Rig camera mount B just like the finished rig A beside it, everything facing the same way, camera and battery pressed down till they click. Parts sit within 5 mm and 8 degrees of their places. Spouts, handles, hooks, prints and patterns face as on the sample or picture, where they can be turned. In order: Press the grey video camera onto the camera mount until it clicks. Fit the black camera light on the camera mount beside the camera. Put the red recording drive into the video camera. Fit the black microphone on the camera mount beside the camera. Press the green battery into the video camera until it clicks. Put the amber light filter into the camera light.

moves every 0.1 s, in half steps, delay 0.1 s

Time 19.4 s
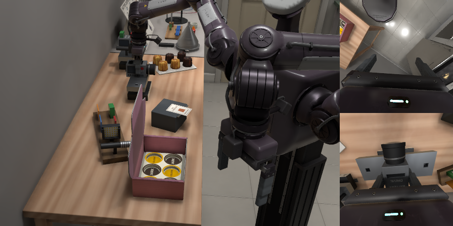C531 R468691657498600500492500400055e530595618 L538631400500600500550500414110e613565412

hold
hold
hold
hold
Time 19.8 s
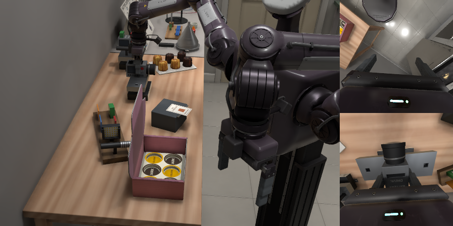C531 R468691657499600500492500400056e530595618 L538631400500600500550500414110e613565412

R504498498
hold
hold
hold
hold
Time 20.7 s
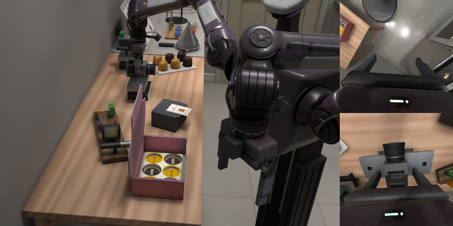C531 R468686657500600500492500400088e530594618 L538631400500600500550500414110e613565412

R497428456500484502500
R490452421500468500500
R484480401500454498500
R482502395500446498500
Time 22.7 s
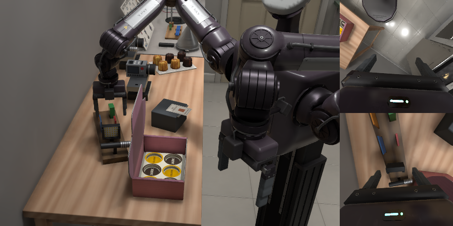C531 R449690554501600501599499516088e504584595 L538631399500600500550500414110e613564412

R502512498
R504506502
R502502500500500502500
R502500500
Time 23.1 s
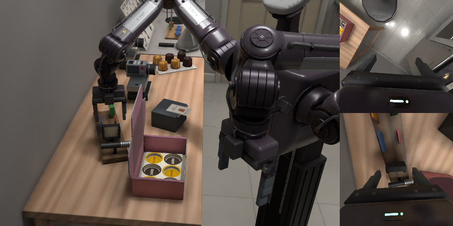C531 R449692553501600500599499517088e501585594 L538631400500600500550500414110e613565412

hold
hold
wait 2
R502498502
hold
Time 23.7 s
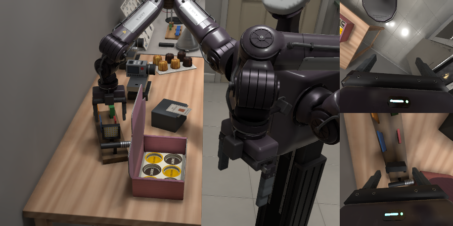C531 R449693553500600500599500517088e501585594 L538631400500600500550500414110e613565412

R502500502
hold
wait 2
R502502500500502500500
R502510498500504500500
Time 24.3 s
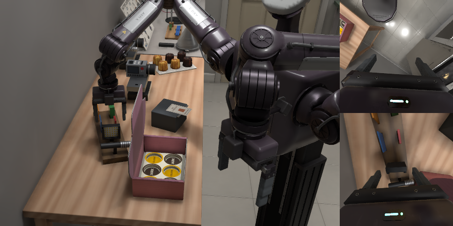C531 R449693554500600500599500517088e501585594 L538631400500600500550500414110e613565412

R502522496500504500500
R502530496498504500500
R502534498
R502532500
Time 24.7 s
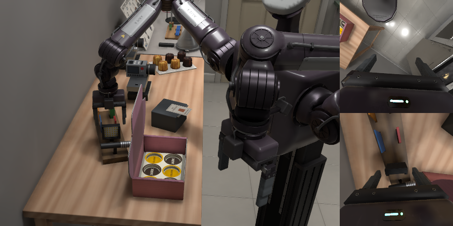C531 R449698553500600500599500514088e499588594 L538631399500600500550500414110e613565412

R504524500
R502514500
R502506502
hold
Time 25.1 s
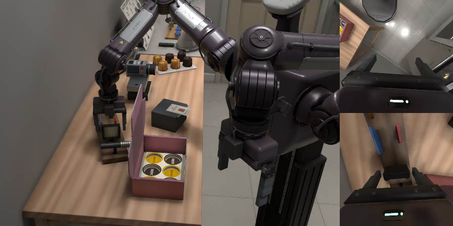C531 R449703553500600499599500513088e497590593 L538631400500600500550500414110e613565412

R504498500
hold
hold
hold
R502498500500500500472
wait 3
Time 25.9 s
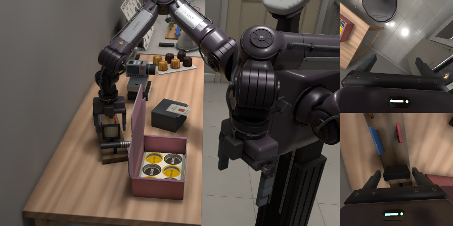C531 R449704553500600499599500513088e496590593 L538631400500600500550500414110e613565412

hold
hold
hold
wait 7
R502486500
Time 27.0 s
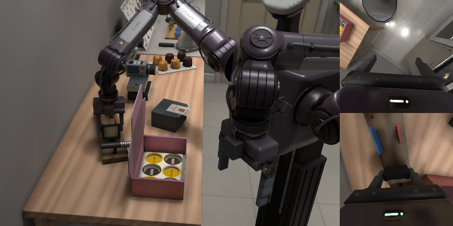C531 R449704553500600499599500513068e496590593 L538631400500600500550500414110e613565412

R502468502
R505444510
R508428525502496502500
R512428553502486502500
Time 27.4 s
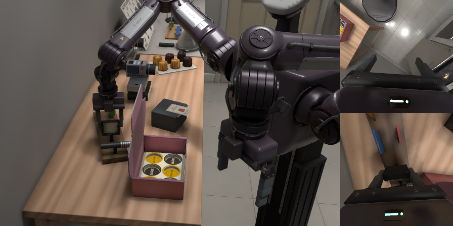C531 R449698554501600499599500513068e499588595 L538631399500600500550500414110e613565412

R518438579500478500500e558472528
R519452595500474500500e562472525
R520462601500470500500e558472518
R520468601500468500500e553472508
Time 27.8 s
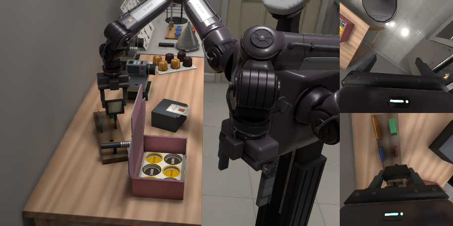C531 R452684570500600499596500528068e513582602 L538631400500600500550500414110e613565412

R520468601502468500500
R520466601502468500500
R520464599502468500500e537490507
R520466601502468500500e533504517
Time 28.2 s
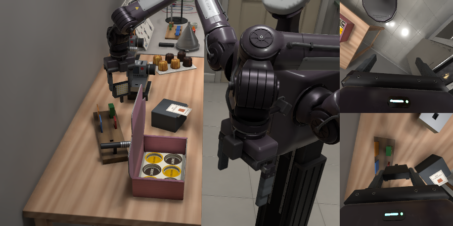C531 R455677592500600499586500550068e525576603 L538631400500600500550500414110e613565412

R520468601500468500500e525502512
R520466601500468500500e519500507
R522466601502468500500e512498503
R522466599502468500500
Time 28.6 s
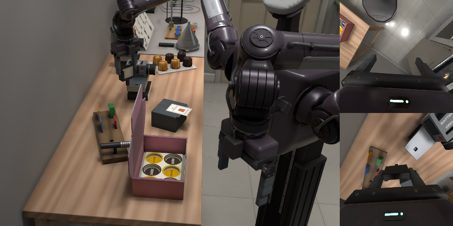C531 R459670615500600499572500570068e532576606 L538631400500600500550500414110e613565412

R520466599500468500500
R520468599500468500500
R520468601502468500500
R520470601502468502500
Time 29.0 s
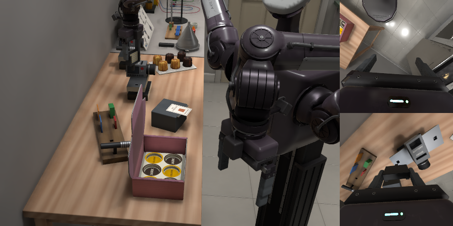C531 R463664637501600499553500585068e531574604 L538631400500600500550500414110e613564412

R522476603500468502500
R522490603500468500500
R520504603502468500500
R519528595502470500500
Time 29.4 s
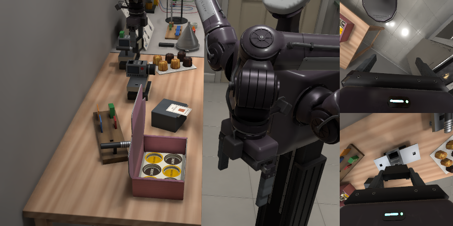C531 R466659657500600499534501594068e523576603 L538631400500600500550500414110e613564412

R516552581502472500500
R512570555502480500500
R508574529500488502500
R505556510500494502500
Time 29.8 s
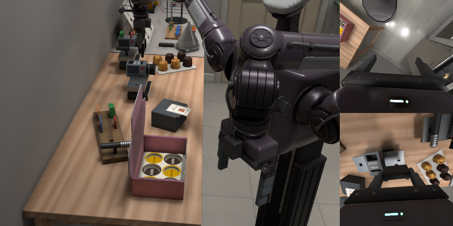C531 R469670678501600500511500599068e516588609 L538631400500600500550500414110e613565412

R502532500
R502512498
R504506498
hold
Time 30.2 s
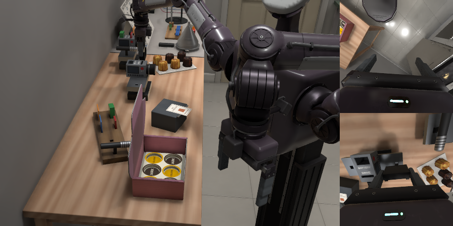C531 R469679679500600500508500600068e516593612 L538631400500600500550500414110e613565412

hold
hold
hold
hold
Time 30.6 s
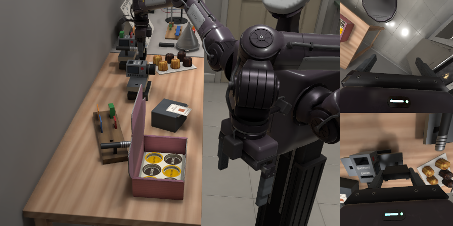C531 R470679679500600500508500600068e516593612 L538631400500600500550500414110e613565412

hold
R504496498
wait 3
R502500498
R500502500
R500504500500500502500
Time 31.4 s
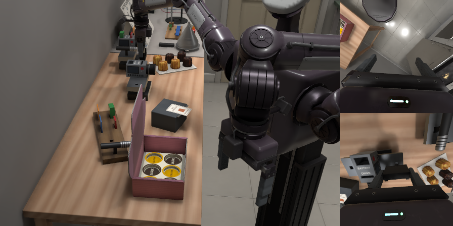C531 R470680679500600500508500600068e516593612 L538631400500600500550500414110e613565412

R500506500
R502506500
R502506500
R504508500
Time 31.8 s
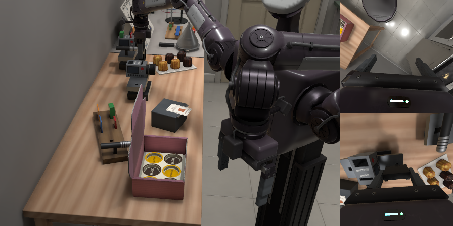C531 R469682680500600500508500600068e516594612 L538631400500600500550500414110e613565412

R504510498
R504508498
R502508498
R502508498
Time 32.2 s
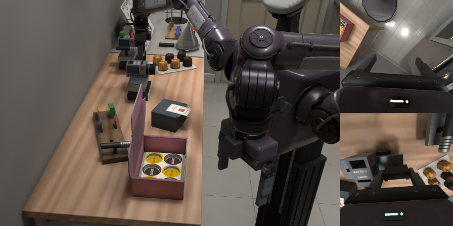C531 R469684680499600500508500600068e516595613 L538631400500600500550500414110e613565412

R504508498
R504506498
hold
R504498500
hold
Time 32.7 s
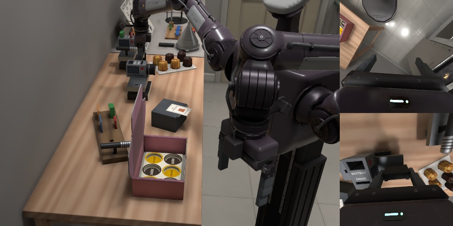C531 R469686680499600500508500600068e516596613 L538631400500600500550500414110e613565412

hold
R504500498502500500516
hold
hold
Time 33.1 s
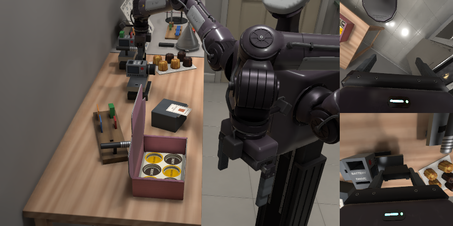C531 R469686680499600501508499600068e516596613 L538631400500600500550500414110e613565412

R502498500
hold
hold
hold
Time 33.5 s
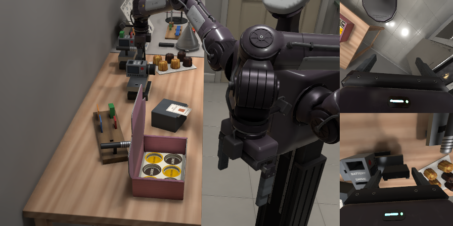C531 R469686680500600501508499600084e516596613 L538631400500600500550500414110e613564412

hold
hold
hold
hold
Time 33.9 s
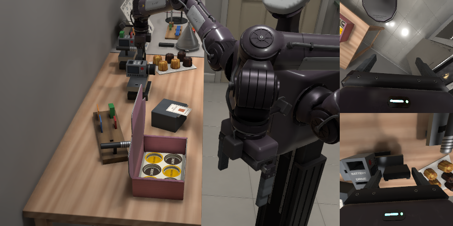C531 R469686680500600501508499600084e516596613 L538631400500600500550500414110e613565412

hold
R504486500
R504472498
R501448492
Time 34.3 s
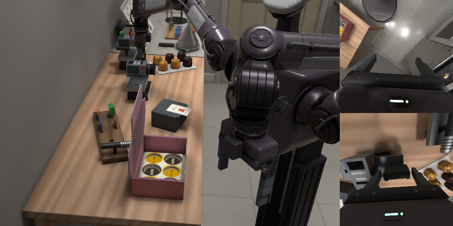C531 R469685680500600501508499600084e516595613 L538631400500600500550500414110e613565412

R498432480
R494442448500496500500
R488464419498494500500
R484486403498492500500
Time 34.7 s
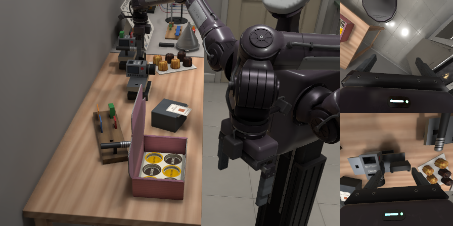C531 R468673674499600501507499600084e518586609 L538631400500600500550500414110e613565412

R484502399500490500500
R484510399500490500500
R482510399498490500500e519482490
R482510399498490500500
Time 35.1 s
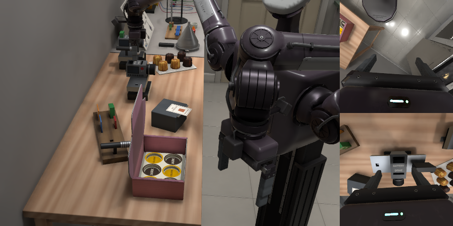C531 R464673655499600501501499600084e524577604 L538631399500600500550500414110e613564412

R484510399500490500500
R484510399500490500500
R484510399498490500500
R482510399498490500500e496504504
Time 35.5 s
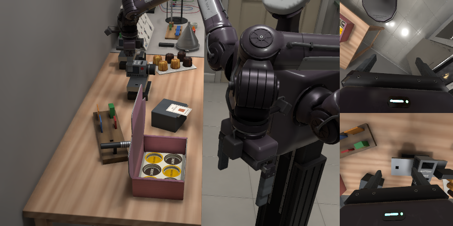C531 R460675633500600501493499600084e527574602 L538631400500600500550500414110e613565412

R482510399500490500500e493514511
R484508399500490500500e484514505
R484510399498490500500
R484514401498490500500
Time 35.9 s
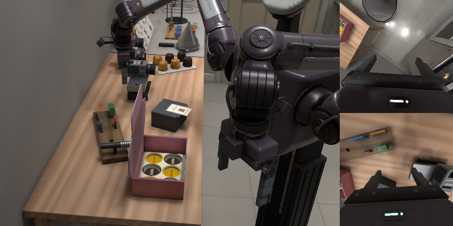C531 R456678607500600501484499599084e526575603 L538631400500600500550500414110e613565412

R484522401500490500500
R483536407500490500500
R486550417498490500500
R491562440498492500500
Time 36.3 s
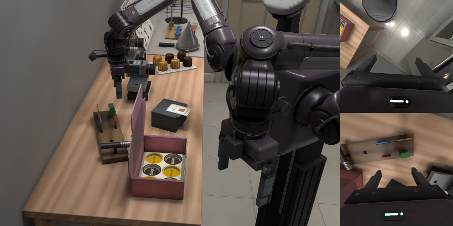C531 R452684586500600501477499597084e518578602 L538631399500600500550500414110e613565412

R497566464
R501550482
R502528494500498502500
R502512500
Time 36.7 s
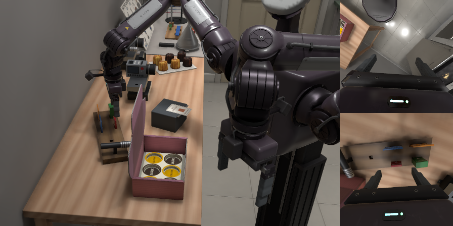C531 R450697576500600500473500596084e509585601 L538631400500600500550500414110e613565412

R502504500
hold
R504500500
hold
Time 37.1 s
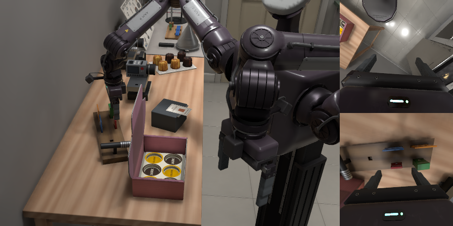C531 R450699576500600500473500596084e508586601 L538631400500600500550500414110e613565412

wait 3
R502498500
hold
hold
R504498502500500500474
hold
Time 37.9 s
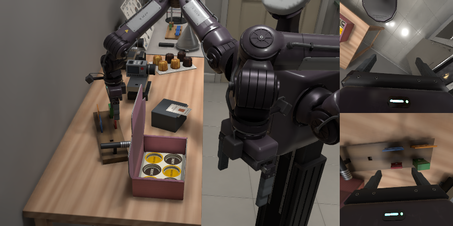C531 R450699576500600500473500596084e508587602 L538631400500600500550500414110e613565412

R502498500
hold
hold
hold
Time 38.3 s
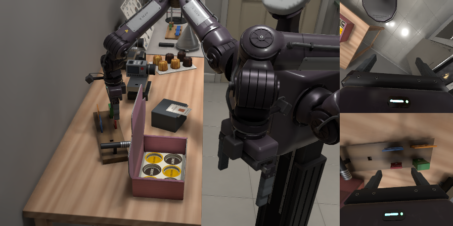C531 R450699577500600500473500596075e508587602 L538631400500600500550500414110e613565412

hold
hold
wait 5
R502506500
R502516500
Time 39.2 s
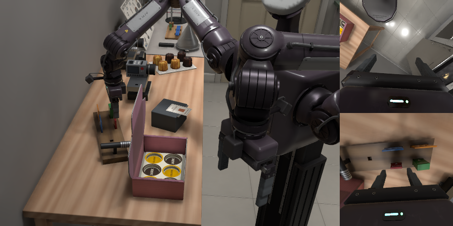C531 R450699577500600500473500596058e508587602 L538631400500600500550500414110e613565412

R500530500
R498538500
R502532500
R502520500
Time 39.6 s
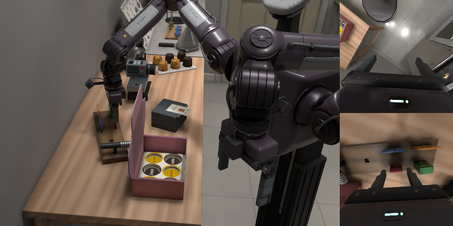C531 R449706577500600500473500596058e505590602 L538631400500600500550500414110e613565412

R502508500
hold
R504498500
hold
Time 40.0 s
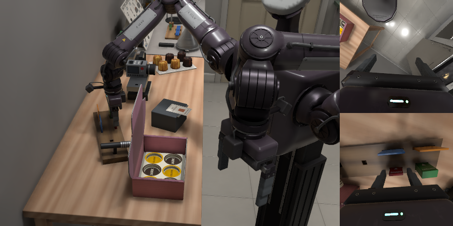C531 R449709577500600500473500596058e503592602 L538631400500600500550500414110e613565412

R502498500500500500468
hold
hold
hold
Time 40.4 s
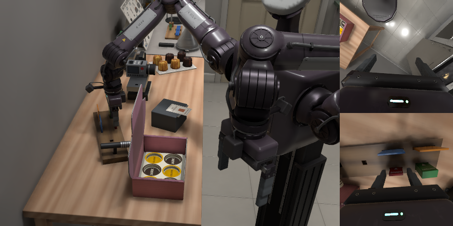C531 R449709577500600500473500596058e503592602 L538631400500600500550500414110e613565412

hold
hold
R504498500
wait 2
R502486500
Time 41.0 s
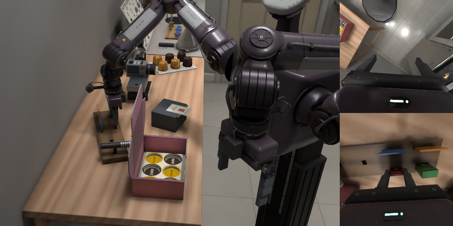C531 R449709577500600500473500596037e503592602 L538631400500600500550500414110e613565412

R502468500
R504444504498502500500
R507424512
R512412527500506500500
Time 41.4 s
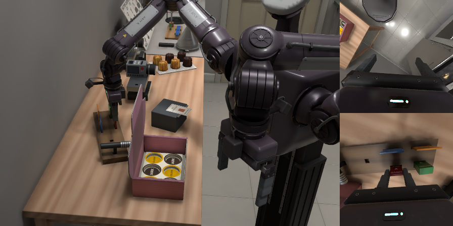C531 R449703577500600500473500596037e507589602 L538631400500600500550500414110e613565412

R518412547502510498500
R521426567500512498500e552458496
R524440580500512500500e552464498
R527452590500512500500
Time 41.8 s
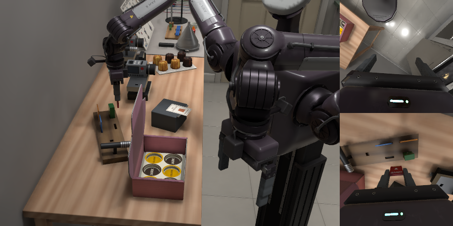C531 R451686585500600500478501598037e518579602 L538631400500600500550500414110e613565412

R529460596500512500500
R530468598502512500500e535500515
R530472598502512500500e527506516
R529476596500512498500e519500507
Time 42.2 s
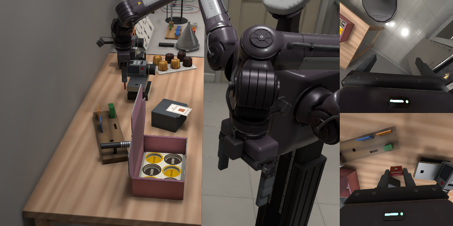C531 R457676605500600499488501599037e529575604 L538631400500600500550500414110e613565412

R530474598500512498500
R530474598502512500500
R531474596502512500500
R531474596502512500500
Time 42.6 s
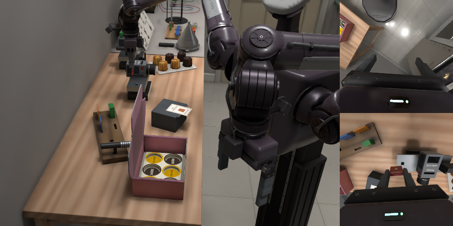C531 R463671627501600499497501600037e533575605 L538631400500600500550500414110e613565412

R529476596500512500500
R527488590500510500500
R524502576502506500500
R516512545
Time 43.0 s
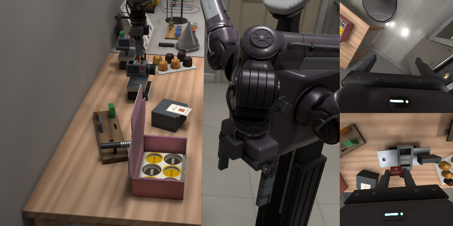C531 R469666651501600499507501600037e530576606 L538631400500600500550500414110e613565412

R507516515
R504512500
R504506498
hold
